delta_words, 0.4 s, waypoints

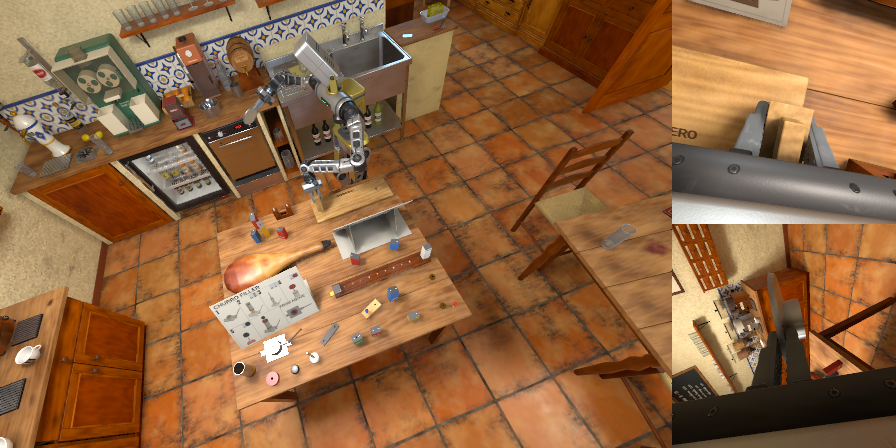R -649 1004 1552, -76 47 -45, 41 88 24, 7. L -293 1274 1002, 14 90 -41, -94 0 -33, 34. Base. Camera 1421, -12 83 54, 99 14 0

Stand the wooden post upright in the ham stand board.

R right 1 up 1 tipaway 0 close 7 L down 24 away 1 tipaway 0 close 10 B500500500
